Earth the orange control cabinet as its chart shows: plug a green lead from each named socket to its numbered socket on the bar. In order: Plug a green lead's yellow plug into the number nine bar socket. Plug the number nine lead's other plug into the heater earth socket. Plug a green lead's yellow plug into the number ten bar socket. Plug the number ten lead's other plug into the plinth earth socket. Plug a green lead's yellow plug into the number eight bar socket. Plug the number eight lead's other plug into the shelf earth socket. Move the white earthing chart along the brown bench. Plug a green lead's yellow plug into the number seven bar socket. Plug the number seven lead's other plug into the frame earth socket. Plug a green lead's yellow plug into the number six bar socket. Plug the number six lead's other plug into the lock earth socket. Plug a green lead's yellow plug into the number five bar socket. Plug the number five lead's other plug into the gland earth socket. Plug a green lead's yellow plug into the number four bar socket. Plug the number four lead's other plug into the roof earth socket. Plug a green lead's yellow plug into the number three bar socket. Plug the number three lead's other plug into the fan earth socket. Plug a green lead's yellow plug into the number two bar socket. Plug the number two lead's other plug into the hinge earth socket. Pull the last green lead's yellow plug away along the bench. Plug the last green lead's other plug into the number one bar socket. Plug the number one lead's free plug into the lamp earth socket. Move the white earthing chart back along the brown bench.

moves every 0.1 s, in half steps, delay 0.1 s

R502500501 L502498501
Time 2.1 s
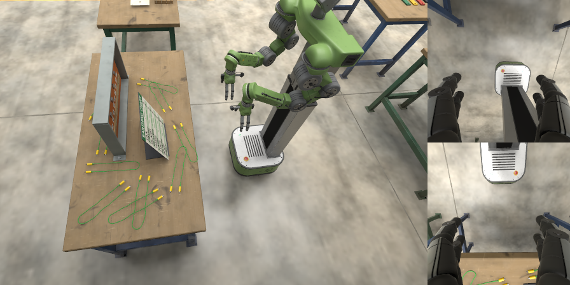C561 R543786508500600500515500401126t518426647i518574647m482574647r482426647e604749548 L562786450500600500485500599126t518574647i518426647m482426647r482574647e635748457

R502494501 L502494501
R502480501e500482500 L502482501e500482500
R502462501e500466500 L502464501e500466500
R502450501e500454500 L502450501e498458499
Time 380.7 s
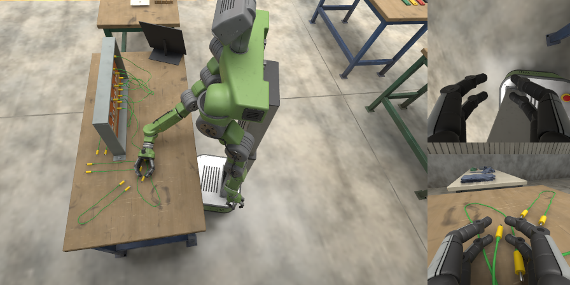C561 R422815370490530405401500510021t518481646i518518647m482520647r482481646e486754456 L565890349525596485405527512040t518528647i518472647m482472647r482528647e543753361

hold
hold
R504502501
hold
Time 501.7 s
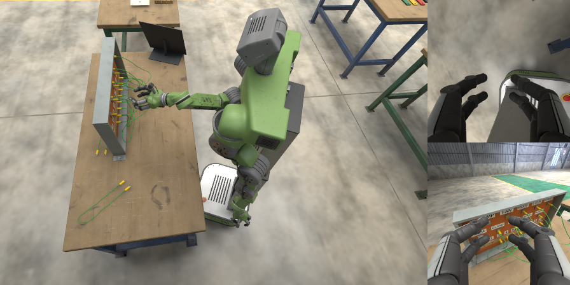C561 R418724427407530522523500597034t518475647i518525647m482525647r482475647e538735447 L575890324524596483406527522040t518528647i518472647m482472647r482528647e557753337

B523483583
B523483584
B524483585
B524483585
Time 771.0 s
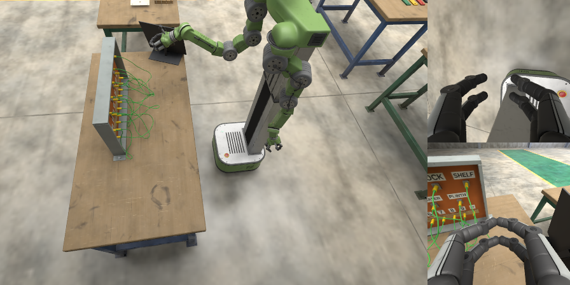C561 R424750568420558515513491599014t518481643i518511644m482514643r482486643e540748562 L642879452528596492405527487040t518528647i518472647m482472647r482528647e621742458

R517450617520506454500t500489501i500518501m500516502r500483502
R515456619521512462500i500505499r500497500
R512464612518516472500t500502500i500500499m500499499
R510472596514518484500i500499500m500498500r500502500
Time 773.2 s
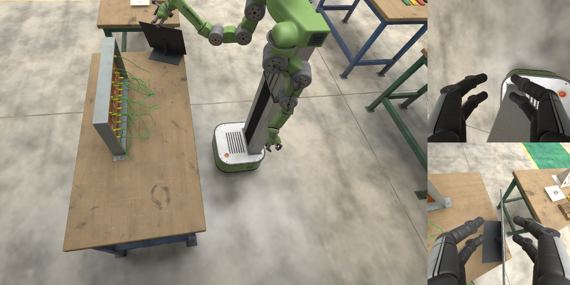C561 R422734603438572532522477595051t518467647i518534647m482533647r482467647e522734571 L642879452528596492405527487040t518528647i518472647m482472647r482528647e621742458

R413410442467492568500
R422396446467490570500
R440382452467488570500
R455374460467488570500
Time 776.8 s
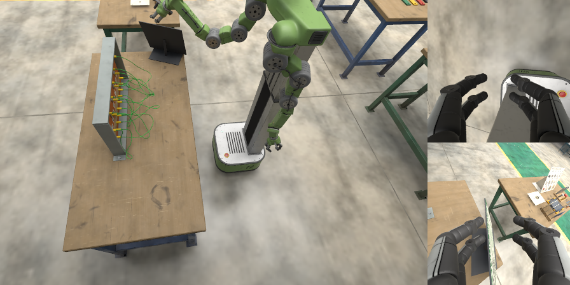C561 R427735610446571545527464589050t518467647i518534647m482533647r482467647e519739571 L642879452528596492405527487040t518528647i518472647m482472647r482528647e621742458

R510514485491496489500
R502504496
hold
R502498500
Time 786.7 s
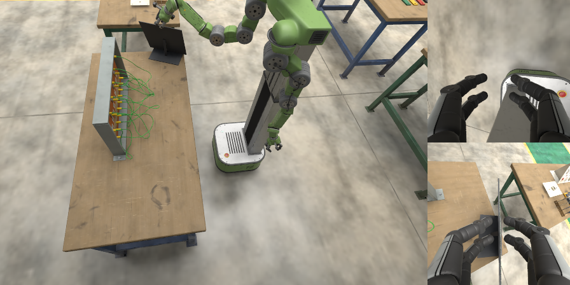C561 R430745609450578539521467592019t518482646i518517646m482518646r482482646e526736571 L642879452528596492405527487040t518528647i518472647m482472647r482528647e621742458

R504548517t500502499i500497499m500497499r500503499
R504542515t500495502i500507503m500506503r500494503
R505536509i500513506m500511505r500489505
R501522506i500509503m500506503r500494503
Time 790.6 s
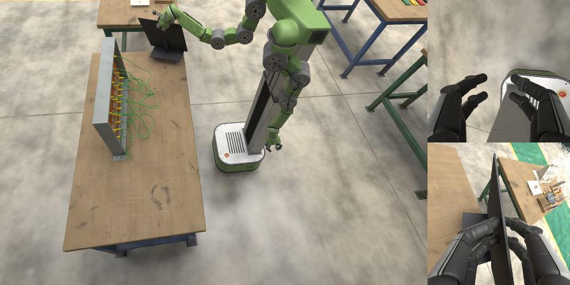C561 R430750613458570557526449582000t519497645i518510647m482508646r482495645e526737568 L642879452529596492405527487040t518528647i518472647m482472647r482528647e621742458

R511496489502532500500
R510496483502544500500
R507496477502552500500
R503496476502554498500
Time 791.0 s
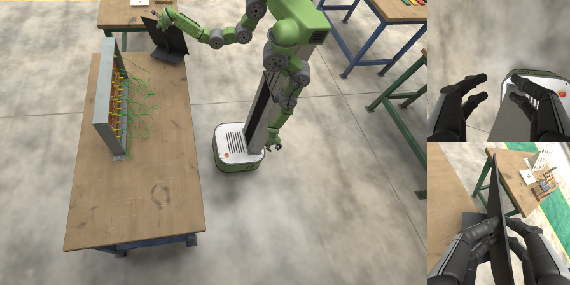C561 R433750610478570568549448570000t519497645i518510647m482508646r482495645e519733564 L642879452528596492405527487040t518528647i518472647m482472647r482528647e621742458

R501496476502554498500
R503496476500554500500
R507494479500556500500
R507494481500554500500
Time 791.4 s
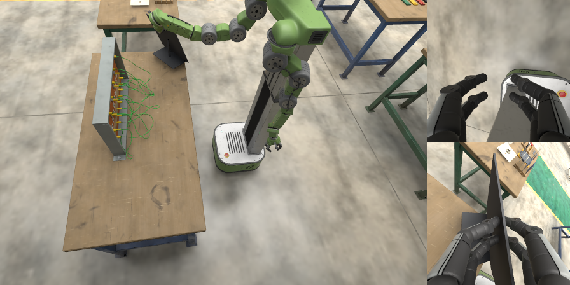C561 R433750606502570571570448549000t519497645i518510647m482508646r482495645e506721562 L642879452529596492405527487040t518528647i518472647m482472647r482528647e621742458

R508494483500552498500
R508494487500548498500t500527482i500456466m500459468r500536474
R507494491500540500500
R507494495500528500500
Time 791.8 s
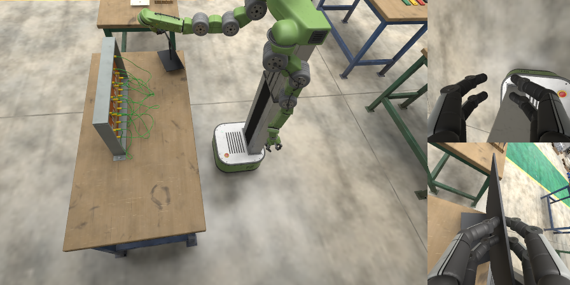C561 R435750603529570566583448519000t519497645i518510647m482508646r482495645e494705562 L642879452529596492405527487040t518528647i518472647m482472647r482528647e621742458

R504494499500516500500
R504492499
hold
hold
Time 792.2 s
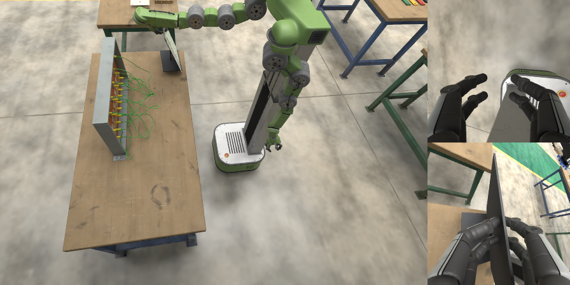C561 R436750603535570562585448510000t519497645i518510647m482508646r482495645e491701563 L642879452529596492405527487040t518528647i518472647m482472647r482528647e621742458

hold
Ri500456465
hold
hold
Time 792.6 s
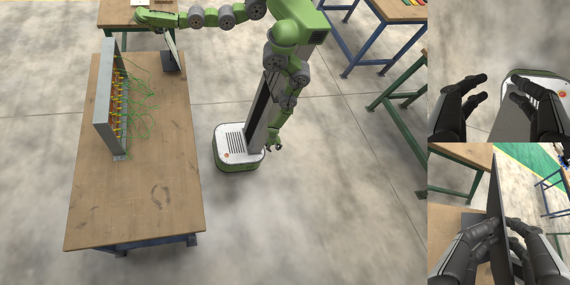C561 R436750603535570562585448511000t519497645i518510647m482508646r482495645e491701563 L642879452529596492405527487040t518528647i518472647m482472647r482528647e621742458

R506494499
hold
hold
hold
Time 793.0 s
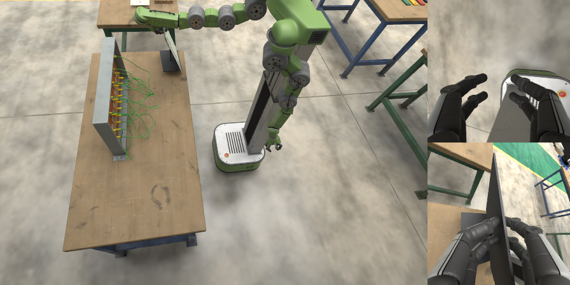C561 R436750603535570562585448511000t519497645i518510647m482508646r482495645e491702563 L642879452528596492405527487040t518528647i518472647m482472647r482528647e621742458

hold
Ri500455464r500535475 B500503500
B500508500
R504494497500500498500 B500513500
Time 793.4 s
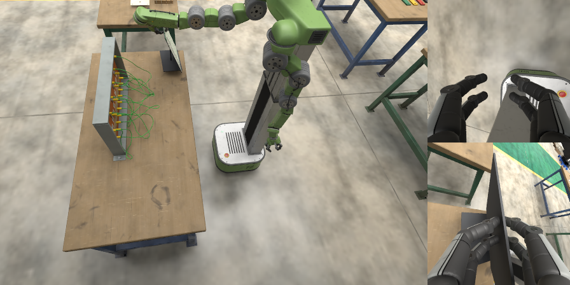C561 R436750602535570562585448511000t519497645i518510647m482508646r482495645e491701561 L642879452529596492405527487040t518528647i518472647m482472647r482528647e621742456

B500519500
B500525500
B499530500
B499535500
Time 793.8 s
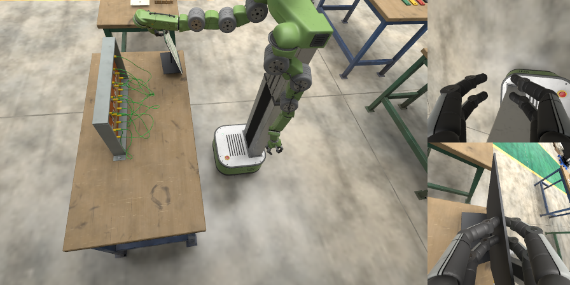C561 R437750594535570562585448511000t519497645i518510647m482508646r482495645e493701551 L643879443529596492405527487040t518528647i518472647m482472647r482528647e622743446

B500540499
B500544499
B500548500
B499552500
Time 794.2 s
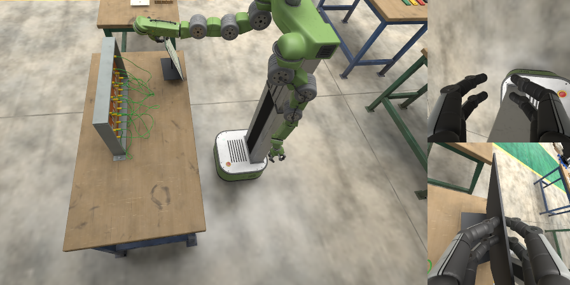C561 R440750577535570562585448511000t519497645i518510647m482508646r482495645e495701533 L645879426528596492405527487040t518528647i518472647m482472647r482528647e625742428

B499556500
Rt500526483i500455463r500535476 B499559500
B500562500
B500564499
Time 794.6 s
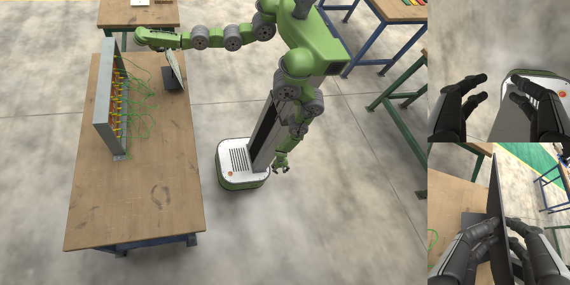C561 R444750549535570562585448511000t519497645i518510647m482508646r482495645e499701509 L649879398528596492405527487040t518528647i518472647m482472647r482528647e628742404

B500566499
B499568499
B499568500
B499569500
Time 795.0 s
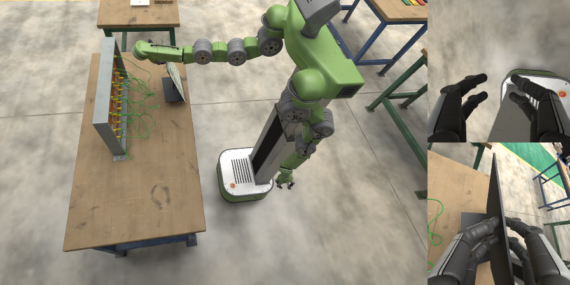C561 R447750525535570562585448510000t519497645i518510647m482508646r482495645e503701481 L652879373529596492405527488040t518528647i518472647m482472647r482528647e632742375

B499568500
B499568499
Ri500455462r500535477 B500567500
B500566500
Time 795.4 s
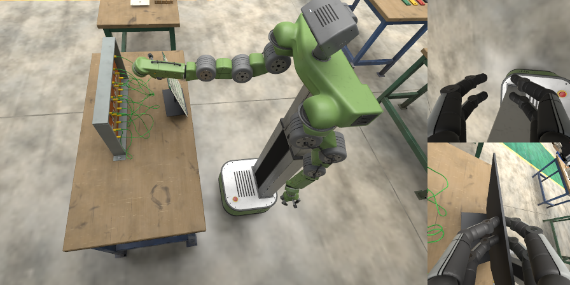C561 R451750496535570562585448510000t519497645i518509647m482508646r482495645e506701452 L656879344528596492405527488040t518528647i518472647m482472647r482528647e636742346

R502496498 B499564500
B499562499
B500559499
B500556500
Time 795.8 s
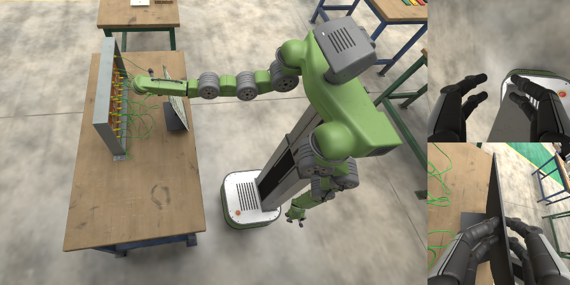C561 R455750469536570562585448510000t519497645i518509647m482508646r482494645e510701426 L660879317528596492405527488040t518528647i518472647m482472647r482528647e639742320

B499552500
B499548500
B500544499
B500539499
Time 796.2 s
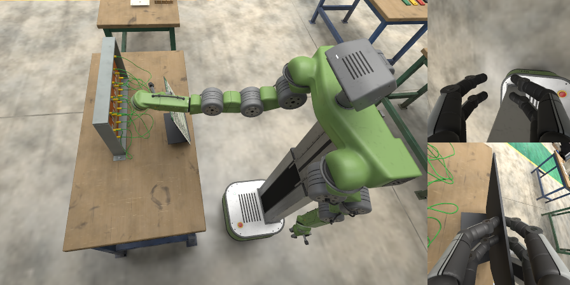C561 R458749447536570562585448510000t519497645i518509647m482508646r482494645e513701405 L663879296528596492405527488040t518528647i518472647m482472647r482528647e642742299

Rt499526483i500454461 B500535500
B500530500
B500524500
B499518500
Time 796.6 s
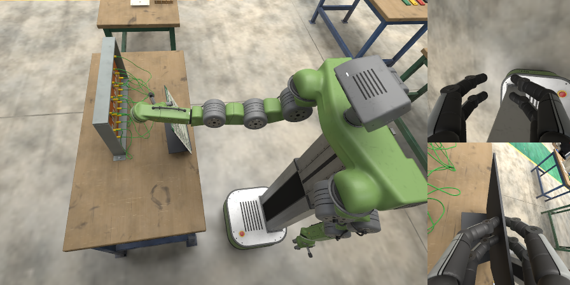C561 R459749433536570562585448510000t518496645i518509647m482508646r482494645e514701392 L664879281528596492405527488040t518528647i518472647m482472647r482528647e643742286

B500513500
B500508500
hold
hold
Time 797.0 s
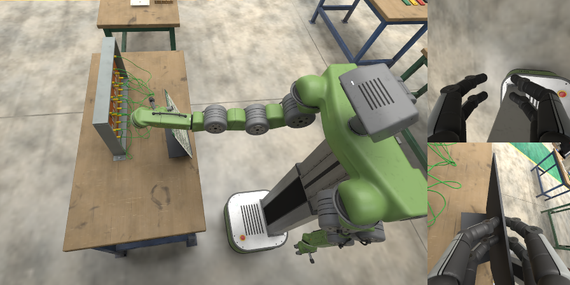C561 R460749428536570562585448510000t518496645i518509647m482508646r482494645e515701388 L665879277528596492405527488040t518528647i518472647m482472647r482528647e644742282

hold
Rt500526483i500454460m500459467r500534478
hold
hold
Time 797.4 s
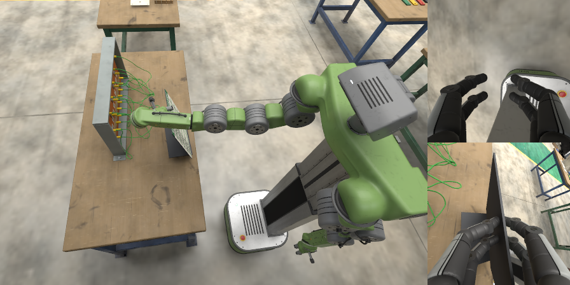C561 R460750429536570562585448510000t518496645i518509647m482508646r482494645e515701388 L665879277528596492405527488040t518528647i518472647m482472647r482528647e644742282

R504502499
R504510500
R504518502500500500500
R502520500
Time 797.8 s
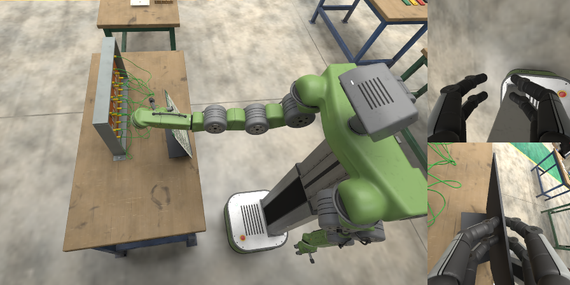C561 R460752429536570562585448510000t518496645i518509647m482508646r482494645e515703388 L665879277528596492405527488040t518528647i518472647m482472647r482528647e644742282

R504518500
R504512499
R504506499
R504502497
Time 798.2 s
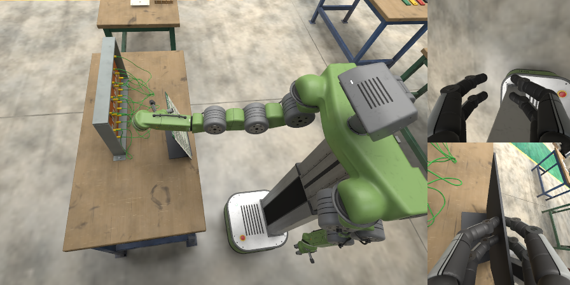C561 R460756429535570562585448510000t518496645i518509646m482508646r482494645e515704388 L665879277528596492405527488040t518528647i518472647m482472647r482528647e644742282

hold
hold
hold
R504496500 B503500500
B513500500
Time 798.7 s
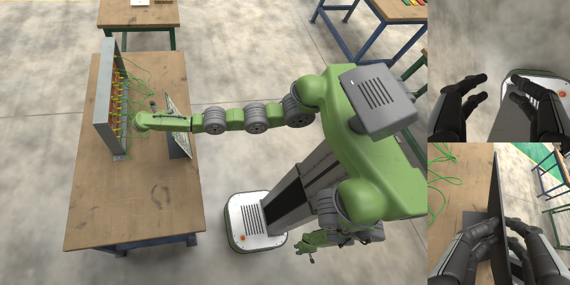C561 R460756429535570562585448510000t518496645i518509646m482507646r482494646e514704388 L665879277528596492405527488040t518528647i518472647m482472647r482528647e644742282

B526500500
Ri500454459 B538501500
B545501501
B547501501
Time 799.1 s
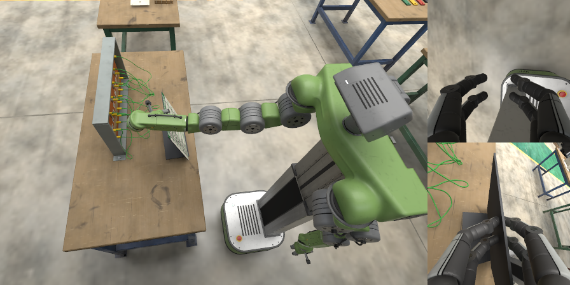C561 R450756428535570562585449510000t518496645i518509646m482507646r482494646e500704386 L654879275528596492404527488040t518528647i518472647m482472647r482528647e629742280

B544501500
B537501500
B525500500
B511500500
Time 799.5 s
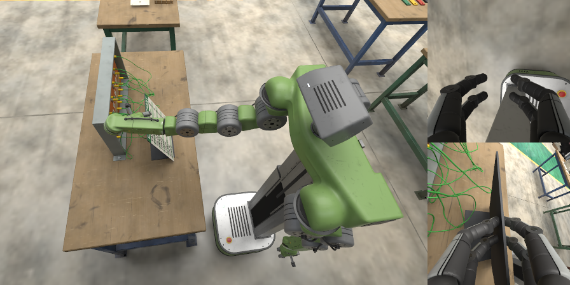C561 R428757424536569563585448510000t518496645i518509646m482507646r482494646e484704384 L634879272529595492405528488040t518528647i518472647m482472647r482528647e614743278

hold
hold
R510494499
hold
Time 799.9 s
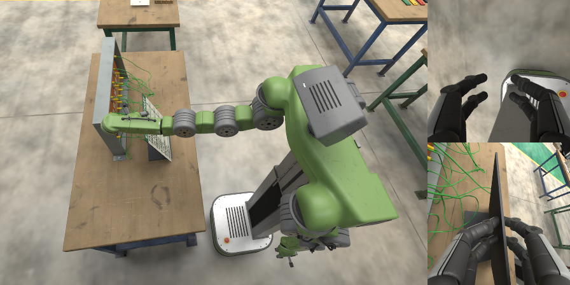C561 R430756425535570562585449510000t518496645i518509646m482507646r482494646e484704384 L635879273528596492405527488040t518528647i518472647m482472647r482528647e614742278

hold
hold
hold
hold
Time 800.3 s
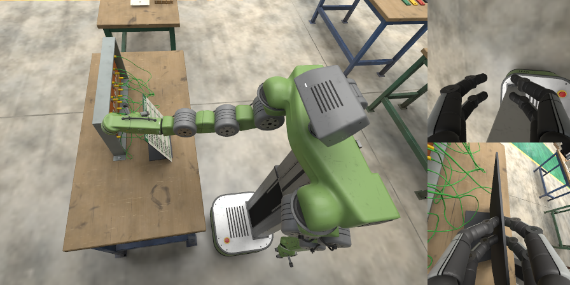C561 R429757425535570562585448510000t518496645i518509646m482507646r482494646e484704384 L634879273529595492405528488040t518528647i518472647m482472647r482528647e613742278

hold
R504496500497496512500
R504498499495490524500
R508498499495490526500
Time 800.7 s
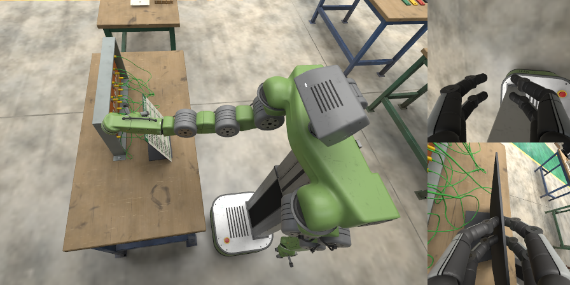C561 R429757425530573562588454512000t518496645i518509646m482507646r482494646e489713384 L634879273528596492405527488040t518528647i518472647m482472647r482528647e613742278

R508494499497490522500
R506494501498494514500i500455459m500460468
R504496499499498506500
Rt500528482i500456460m500461470
